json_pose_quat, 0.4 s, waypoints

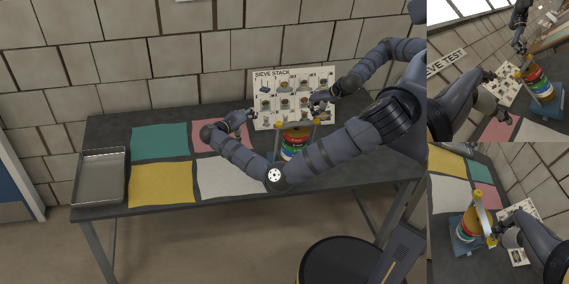R 407 -66 308, -1 0 -100, 99 11 -1, 0, tips 16 55 118, 25 44 123, 6 50 126, -10 43 56, -22 41 51. L 553 206 328, 2 -57 -82, -3 82 -58, 96, tips 15 12 123, 21 -106 124, 4 -106 125, -13 -107 122, -28 -104 102. Base. Camera -144 1088 1324, 51 -51 -69, -73 -69 -3
{"right": {"position": [0.407, -0.066, 0.308], "rotation": [0.003, -0.668, -0.744, 0.001], "gripper": 0.000, "thumb": [0.016, 0.055, 0.118], "index": [0.025, 0.044, 0.123], "middle": [0.006, 0.050, 0.126], "ring": [-0.010, 0.043, 0.056], "little": [-0.022, 0.041, 0.051]}, "left": {"position": [0.553, 0.206, 0.328], "rotation": [0.005, -0.016, 0.953, -0.302], "gripper": 0.096, "thumb": [0.015, 0.012, 0.123], "index": [0.021, -0.106, 0.124], "middle": [0.004, -0.106, 0.125], "ring": [-0.013, -0.107, 0.122], "little": [-0.028, -0.104, 0.102]}, "base": [0.000, 0.000, 0.000]}

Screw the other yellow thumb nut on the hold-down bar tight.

{"right": {"position": [0.403, -0.070, 0.308], "rotation": [0.002, -0.667, -0.745, -0.002], "gripper": 0.017, "thumb": [0.013, 0.024, 0.123], "index": [0.026, 0.070, 0.128], "middle": [0.007, 0.071, 0.127], "ring": [-0.010, 0.042, 0.061], "little": [-0.021, 0.040, 0.056]}, "left": {"position": [0.553, 0.205, 0.327], "rotation": [0.006, -0.019, 0.954, -0.300]}, "base": [0.000, 0.000, 0.001]}
